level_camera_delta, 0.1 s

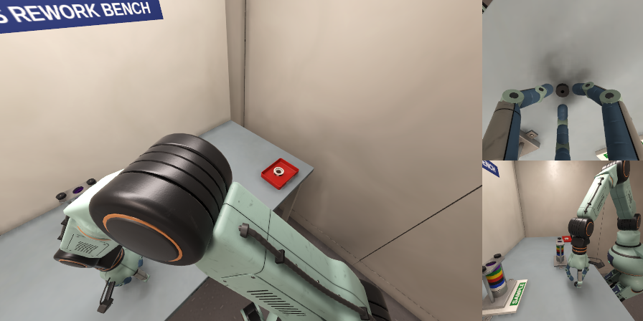R -328 633 134, -1 100 1, -93 -1 37, 36, tips 0 -26 146, 23 13 146, -22 13 146. Base. Camera 1515, 0 70 71, 100 0 0

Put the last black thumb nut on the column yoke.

R500514500500500500488t500506498i492496497m508495497 B500500500
